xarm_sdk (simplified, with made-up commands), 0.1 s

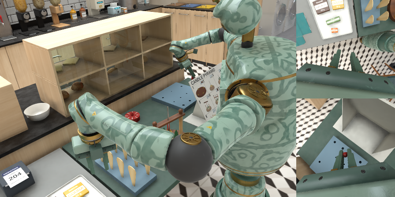R 303 -575 205, -44 -18 -88, -39 92 0, 12. L 460 405 323, 5 -7 -100, -82 -58 0, 30. Base. Camera 129 901 853, 27 -84 -48, -96 -27 -7
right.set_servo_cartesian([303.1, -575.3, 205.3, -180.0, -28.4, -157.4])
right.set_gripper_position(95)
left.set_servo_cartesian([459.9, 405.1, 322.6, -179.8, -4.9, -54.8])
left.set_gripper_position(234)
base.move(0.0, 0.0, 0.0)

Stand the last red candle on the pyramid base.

right.set_servo_cartesian([319.9, -525.7, 230.5, -181.1, -26.9, -150.1])
right.set_gripper_position(2)
left.set_servo_cartesian([460.0, 405.3, 322.5, -179.9, -4.9, -54.8])
base.move(0.0, 0.1, 0.0)
